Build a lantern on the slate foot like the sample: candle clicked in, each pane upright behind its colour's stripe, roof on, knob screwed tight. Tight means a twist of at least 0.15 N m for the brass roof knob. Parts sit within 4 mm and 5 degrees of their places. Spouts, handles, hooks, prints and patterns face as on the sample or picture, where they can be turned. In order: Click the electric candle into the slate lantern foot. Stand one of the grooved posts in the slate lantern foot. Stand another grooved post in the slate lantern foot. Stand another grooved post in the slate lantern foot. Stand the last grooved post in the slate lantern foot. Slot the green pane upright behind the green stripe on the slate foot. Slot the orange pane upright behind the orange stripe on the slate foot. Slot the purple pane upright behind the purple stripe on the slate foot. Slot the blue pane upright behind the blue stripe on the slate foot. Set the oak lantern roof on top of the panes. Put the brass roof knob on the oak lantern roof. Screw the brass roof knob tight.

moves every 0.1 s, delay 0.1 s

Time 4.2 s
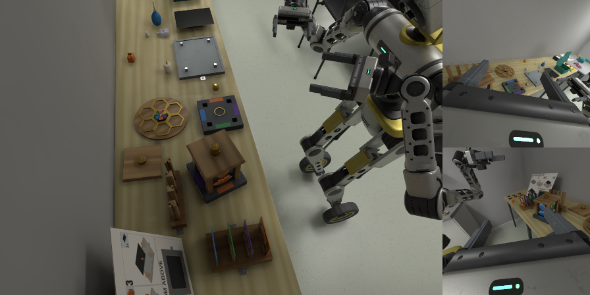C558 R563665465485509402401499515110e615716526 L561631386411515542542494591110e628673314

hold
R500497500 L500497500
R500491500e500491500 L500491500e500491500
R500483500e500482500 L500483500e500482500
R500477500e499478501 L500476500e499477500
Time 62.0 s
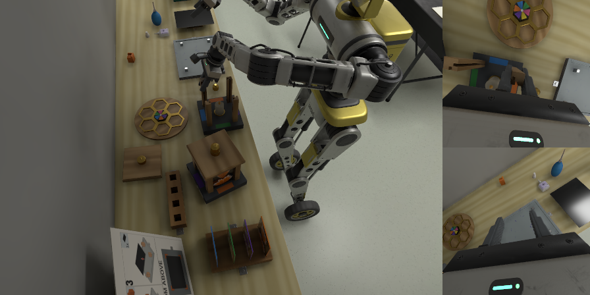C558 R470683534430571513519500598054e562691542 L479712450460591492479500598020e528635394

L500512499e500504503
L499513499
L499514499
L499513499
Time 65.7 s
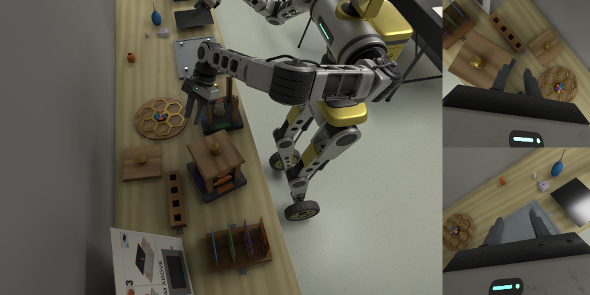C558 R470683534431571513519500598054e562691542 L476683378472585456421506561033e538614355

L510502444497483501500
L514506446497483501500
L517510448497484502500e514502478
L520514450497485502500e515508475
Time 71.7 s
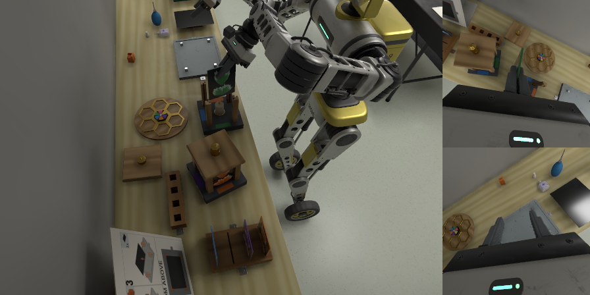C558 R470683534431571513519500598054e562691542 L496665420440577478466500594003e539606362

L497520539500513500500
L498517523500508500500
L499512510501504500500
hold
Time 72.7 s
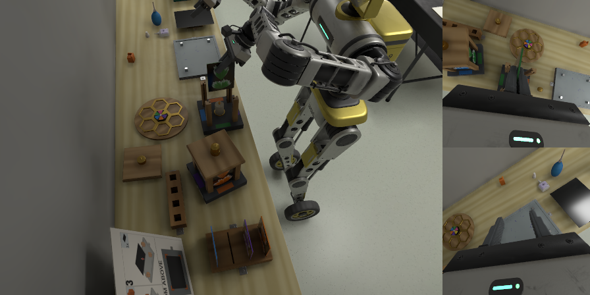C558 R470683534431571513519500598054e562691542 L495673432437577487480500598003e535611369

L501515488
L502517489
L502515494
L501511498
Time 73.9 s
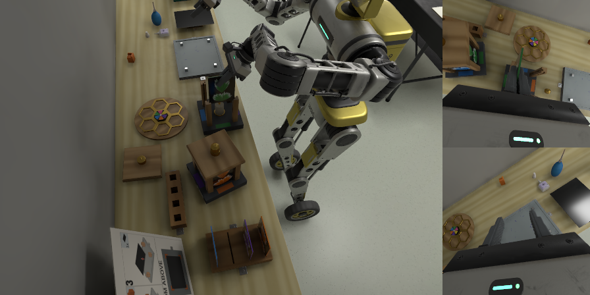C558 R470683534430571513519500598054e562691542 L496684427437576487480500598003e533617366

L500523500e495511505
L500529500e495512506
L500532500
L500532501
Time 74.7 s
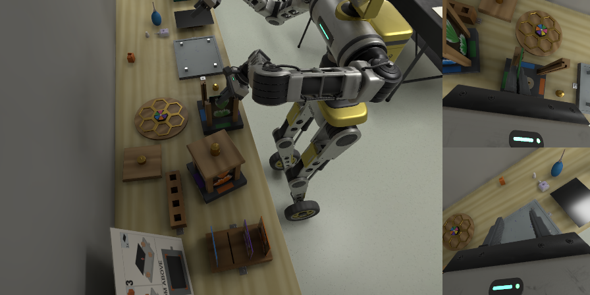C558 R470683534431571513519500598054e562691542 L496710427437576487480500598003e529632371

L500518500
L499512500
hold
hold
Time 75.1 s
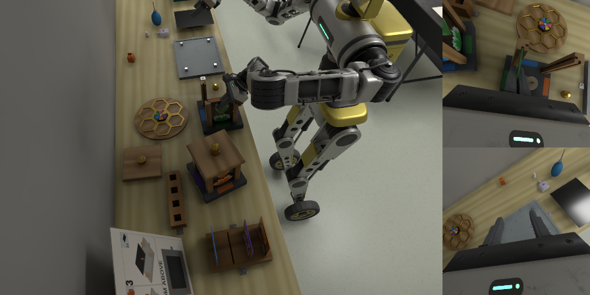C558 R471683534430571513519500598054e562691542 L496714427437577487480500598003e529635372

hold
hold
hold
L500503500500500500530
hold
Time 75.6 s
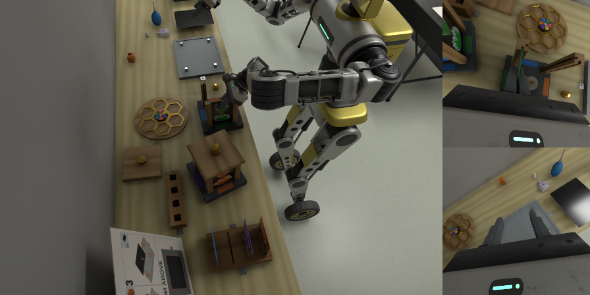C558 R470683534430571513519500598054e562691542 L496715427437577487480501598017e529636372

hold
hold
hold
hold
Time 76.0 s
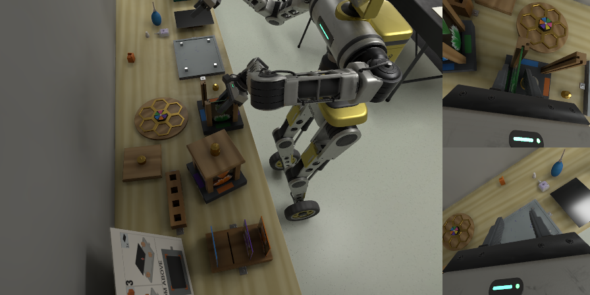C558 R470683534431571513519500598054e562691542 L496715427437577487480500598033e529636372

L500496500e500494501
L500488500
L500477500
L500464499
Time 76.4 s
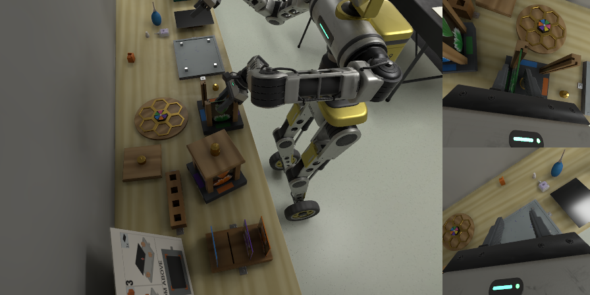C558 R470683534430571513519500598054e562691542 L496710427437577487480500598033e529632371

L502461493500498500500
L505469482499494501500e507477487
L507481470499489501500e508483483
L510492458498485501500e508492479
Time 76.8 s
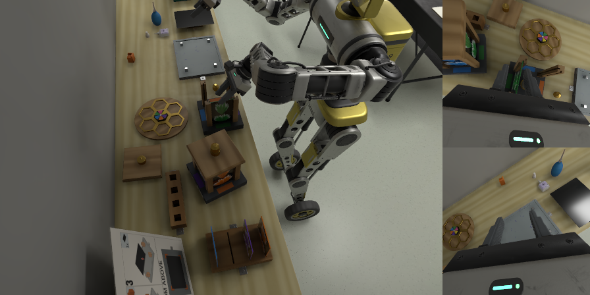C558 R470683534431571513519500598054e562691542 L498696417438576479469501595033e532623365

L513498451498482501500e509496475
L515500449498481501500e510497474
L515500449498481501500e511500475
L514500449498481501500e513500473
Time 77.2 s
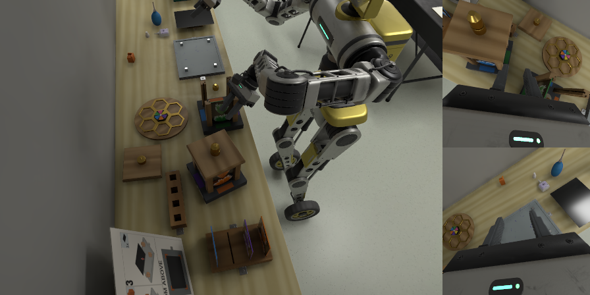C558 R470683534430571513519500598054e562691542 L503696398444574463447502585033e536622354

L515500449497482501500e514500474
L515500449497482501500e516500474
L515500449498481501500e518500474
L516500450498481501500
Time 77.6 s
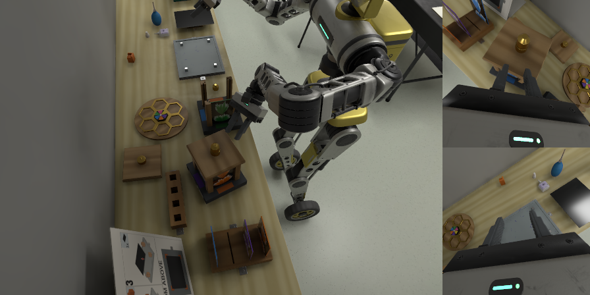C558 R470683534431571513519500598054e562691542 L509696375456572447426504567033e543622342

L516499450498481501500
L516500450498482501500
L516501451497482502500e524501476
L516502451497481502500e523502480
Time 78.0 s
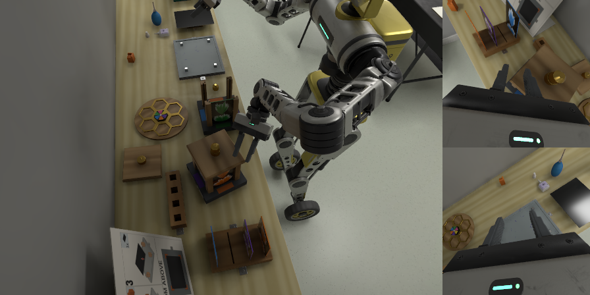C558 R470683534430571513519500598054e562691542 L516696353471569434410503544033e553623330

L516503451498481501500e526504479
L516505451498482501500
L516507451498482501500e528516480
L516509452498481501500e527517482
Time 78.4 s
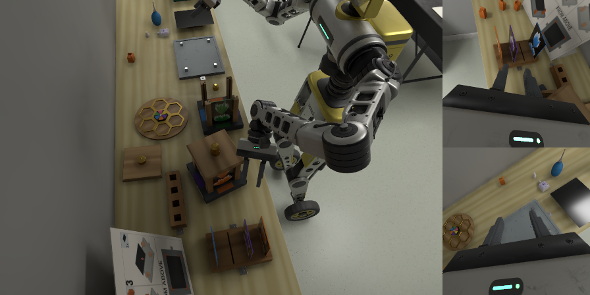C558 R470683534431571513519500598054e562691542 L522698331489567427401502517033e565627320

L516511452498481501500e525516485
L516512452498482501500e525518487
L516516455498484501500
L514521460498487501500e514517494
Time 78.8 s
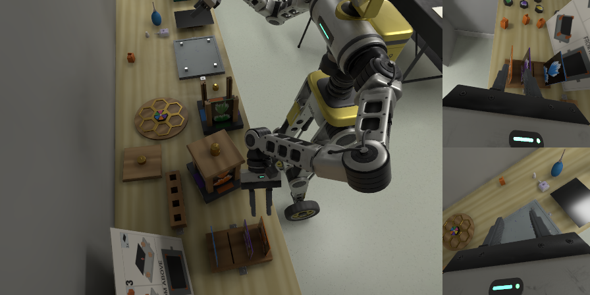C558 R470683534431571513519500598054e562691542 L529704310509565425401501489033e576634315

L509525470498491501500e507516496
L505527482
L502525492
L500520498e496512502
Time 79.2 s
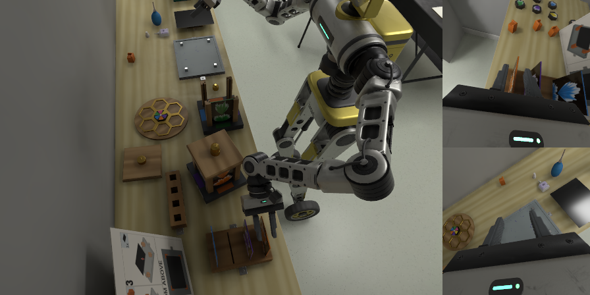C558 R470683534430571513519500598054e562691542 L532715301515564425402500481033e576640314

L499512500e498509501
L500505501
hold
hold
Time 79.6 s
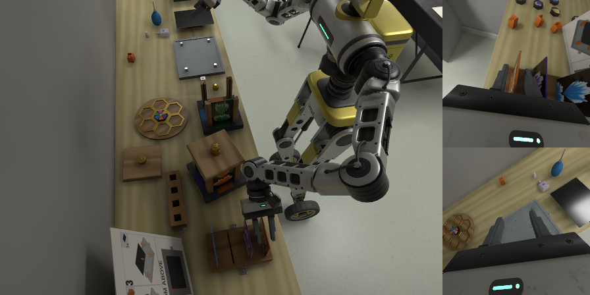C558 R470683534431571513519500598054e562691542 L532718301514564424402500481033e576642314

hold
hold
L500500500500500500468
hold
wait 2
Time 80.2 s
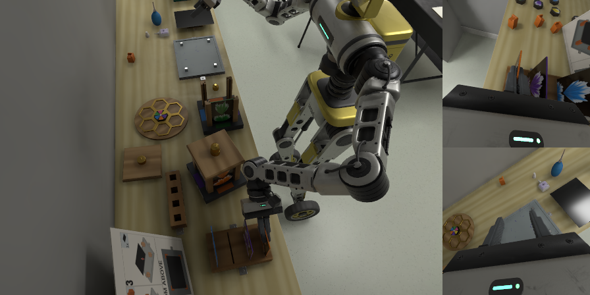C558 R470683534430571513519500598054e562691542 L532718301514564424402500481003e576642314

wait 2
L500496500
L500489500
L500478501
L500466503500501500500
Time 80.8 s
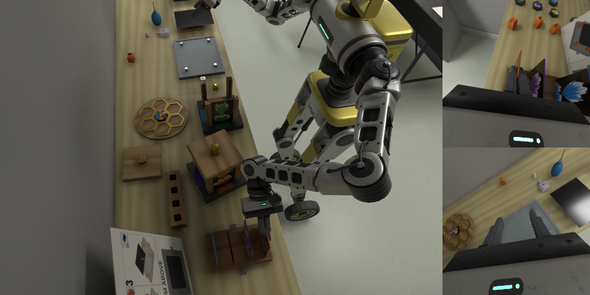C558 R470683534431571513519500598054e562691542 L532713301514564425402500482003e578640314

L498463513500504500500
L498467527500507500500
L497473538500510500500
L496477544500513500500
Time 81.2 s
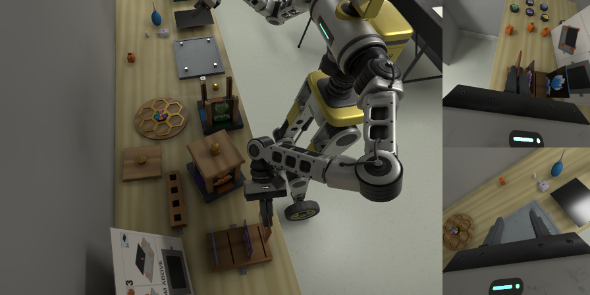C558 R470683534431571513519500598054e562691542 L531699312506565424400500492003e581637313

L496479547500514500500e482491507
L496479548500513499500
L496479548500513499500
L495480548500514500500e470484515
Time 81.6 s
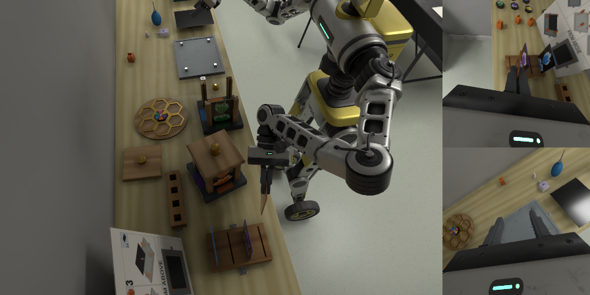C558 R470683534431571513519500598054e562690542 L530690333490564424401500513003e572633316

L495479548500514500500e466474521
L496478548500513500500e465470526
L496479549500513500500e465469531
L496480549500514500500e468461538
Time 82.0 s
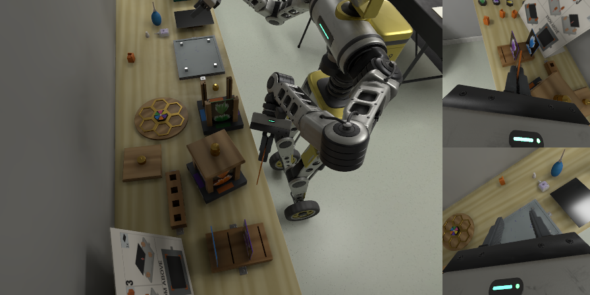C558 R470683534431571513519500598054e562691542 L528680354474564428406500533003e557621327

L494480549500514500500e473455545
L492482550500514500500e479453550
L489485551501514500500e486455554
L486488551501515500500e490465551
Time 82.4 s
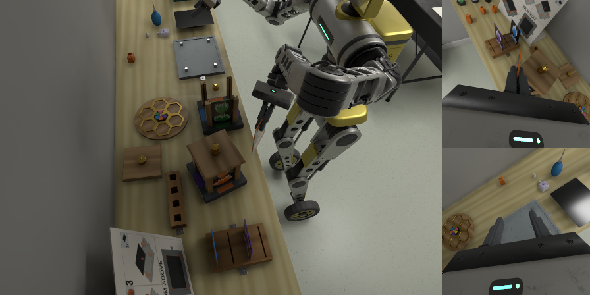C558 R470683534431571513519500598054e562691542 L526673376459564435415500553003e548601349

L482490551500515500500e489482542
L478494550500515500500e487495535
L476497549501515500500e488500532
L474499549500516500500
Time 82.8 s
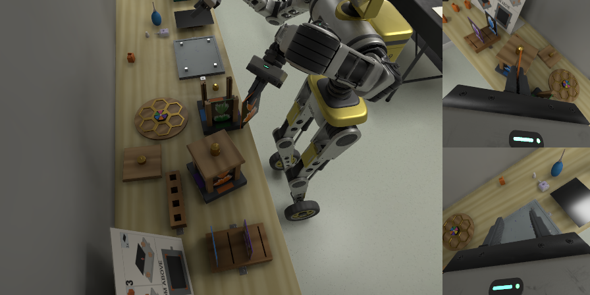C558 R470683534431571513519500598054e562691542 L517670398446564445429500570003e543597367

L474500549500516500500
L473500549500516500500
L473500549501516500500
L473499549501515500500
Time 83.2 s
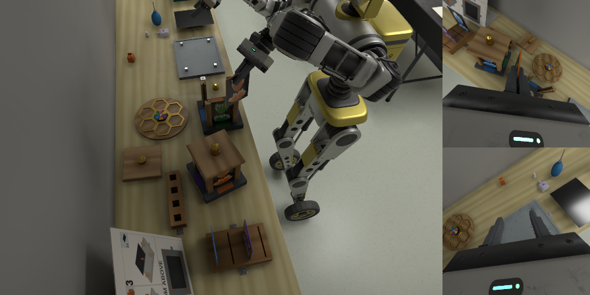C558 R470683534431571513519500598054e562691542 L506670420435564459447500585003e539599379

L474499548500515501500e495505526
L474500549500516501500e494510523
L474500548500515500500e493514520
L475500545501514500500
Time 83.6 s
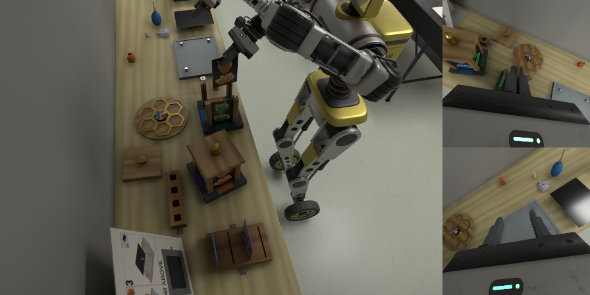C558 R470683534431571513519500598054e562691542 L496670441428564475467501595003e537604390

L480502536501512501500
L488507522500508501500
L494507510500504500500
L497504503
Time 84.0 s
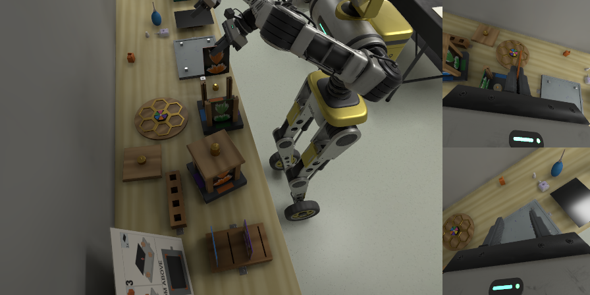C558 R470683534431571513519500598054e562691542 L490672453425564484480500598003e535608395

hold
hold
hold
hold
L503505500
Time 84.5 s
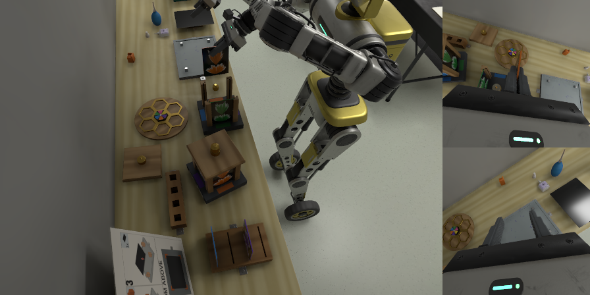C558 R470683534431571513519500598054e562691542 L490672453425564484480500598003e535608395

L506511501
L506514501500500501500
L504514501
L502513500
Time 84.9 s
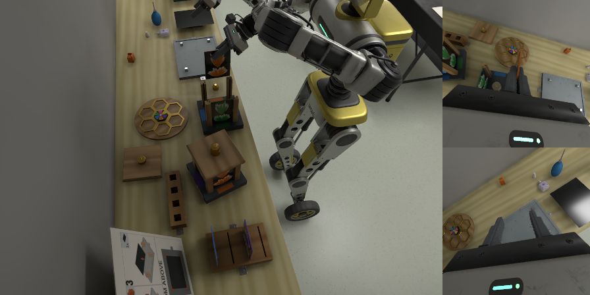C558 R470683534431571513519500598054e562691542 L492678453424564484479500598003e534610397

L501510500
L500508500
L500509500
L500512500
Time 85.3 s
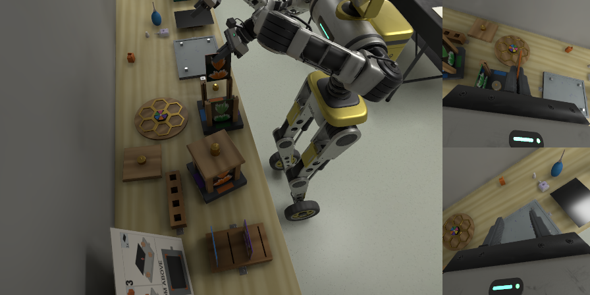C558 R471683534430571513519500598054e562691542 L492679453425564484479500598003e534612397

L500514500
L500515500
hold
hold
L501511500
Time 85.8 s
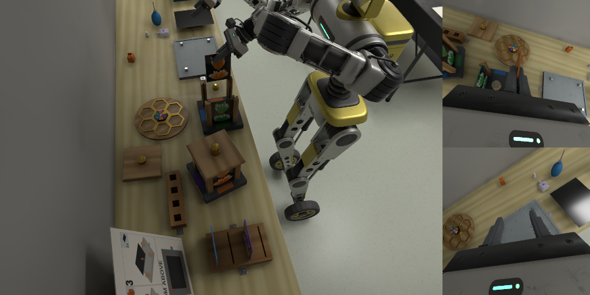C558 R471683534430571513519500598054e562691542 L492680453425565485479499598003e534612397

L501508500
L500504500
L500500500
L500496500
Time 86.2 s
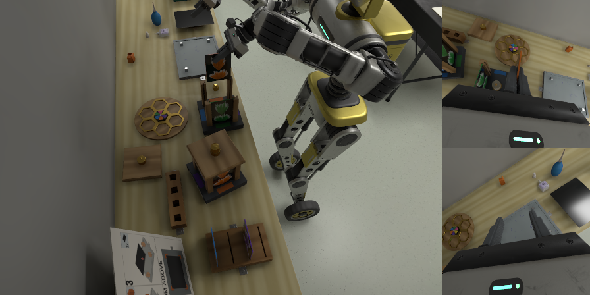C558 R470683534431571513519500598054e562691542 L492680453425564484479500598003e534612397

L500494500
L500495500
hold
hold
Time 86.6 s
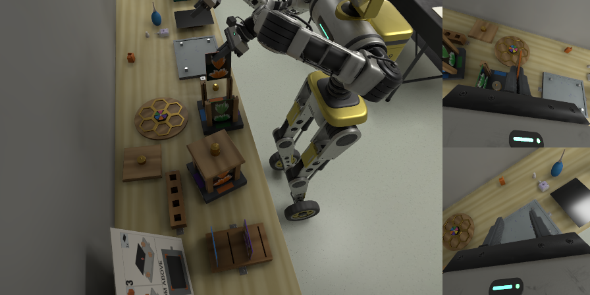C558 R470683534430571513519500598054e562691542 L492678453425564484480500598003e534611397

hold
L500499500
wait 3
L504500501
L507501502
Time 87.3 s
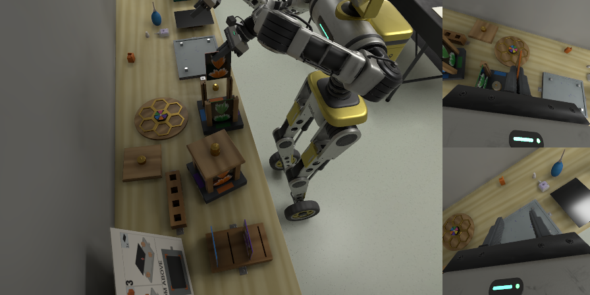C558 R470683534431571513519500598054e562691542 L492678453425564484479500598003e534611397

L506504502
L504507501
R500500500 L502509500e500501504
L501509500
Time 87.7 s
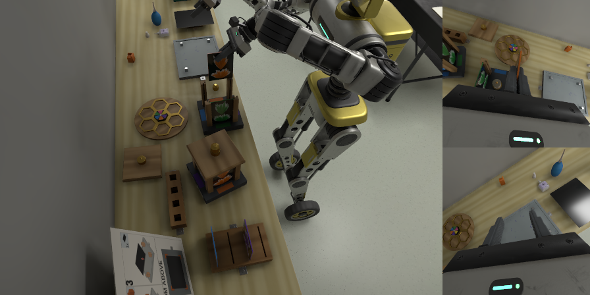C558 R470683534431571513519500598054e562691542 L494679453424563484480500598003e534611398

L501512500
L501515501
L501515501499501499500
hold
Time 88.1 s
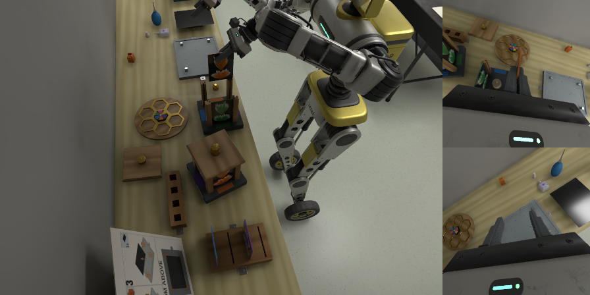C558 R471683534430571513519500598054e562690542 L495679454424564484479499598003e534611398

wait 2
L501512500
L501508500
L500504500
L500500500
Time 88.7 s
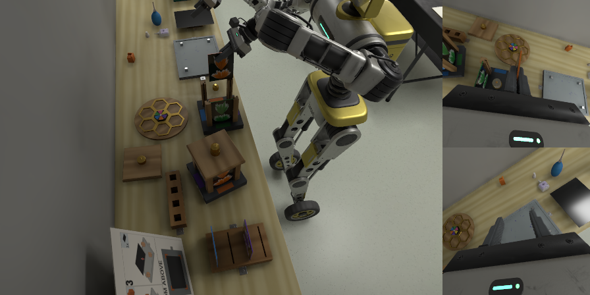C558 R470683534430571513519500598054e562691542 L495680454425564485480500598003e534611398

L500496500
L500494500
L500495500
hold
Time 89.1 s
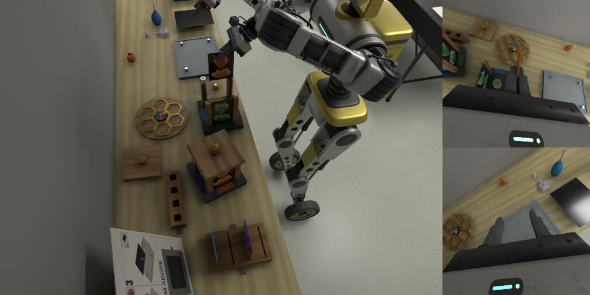C558 R470683534431571513519500598054e562691542 L495678454425564484480500598003e535610398

hold
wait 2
L501504500
L501508499
L500510500
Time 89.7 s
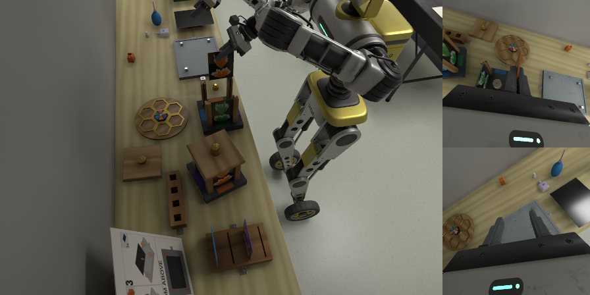C558 R470683534430571513519500598054e562691542 L495679454425564484480500598003e534611398

L500509500
L501512500
L501514500
L501515501
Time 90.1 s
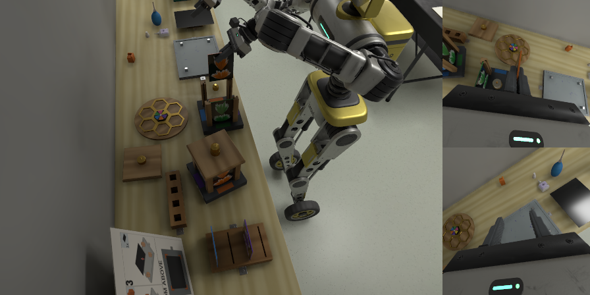C558 R471683534430571513519500598054e562690542 L495680453425564484480500598003e534611398

hold
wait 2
L501512500
L501508500
L500504500500500500500
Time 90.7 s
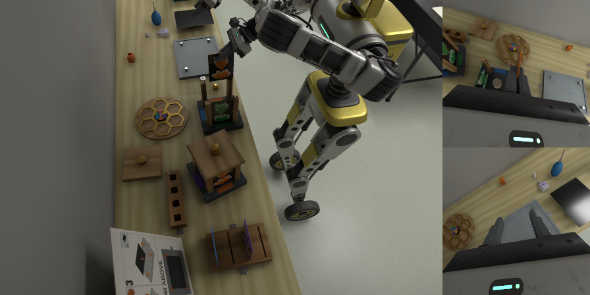C558 R471683534430571513519500598054e562691542 L495680453425564485480500598003e534611398

L500500500
L500496500
L500494500
L500495500
